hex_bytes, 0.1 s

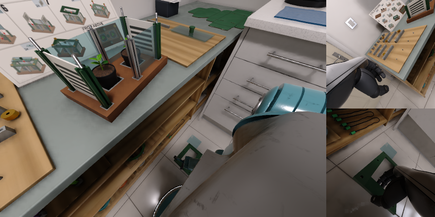R 153 930 132, -30 90 -31, 62 43 66, 31, tips 16 23 124, 24 69 125, 7 69 125. L -431 110 -297, -1 100 0, 50 0 -87, 20, tips 15 -30 124, 24 -65 125, 7 -65 125. Base. Head -47 54. Camera 1053, 0 81 59, 100 0 0

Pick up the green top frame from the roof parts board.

800800800800800800D5A800800800800800800800800800800800800800800800C988008008008008008008008008007EF7A0800800800
